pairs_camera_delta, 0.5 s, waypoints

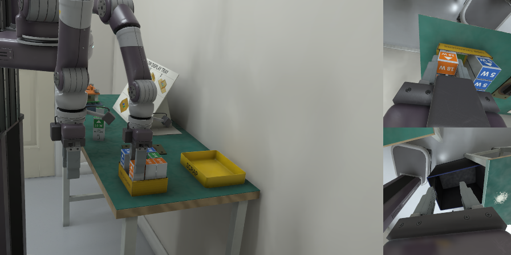R -294 98 970, -10 94 32, 42 33 -85, 56. L -161 112 1166, -11 95 29, -41 -31 85, 41. Base. Camera 1367, 10 -95 -31

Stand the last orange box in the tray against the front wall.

R: position x=+0 y=+0 z=+0 rotation rx=-0.3 ry=-0.1 rz=+0.2 | L: position x=+0 y=+0 z=+0 rotation rx=+0.0 ry=+0.0 rz=+0.0 grip=+15 | base forward=+0 left=+0 turn_left=+0.0
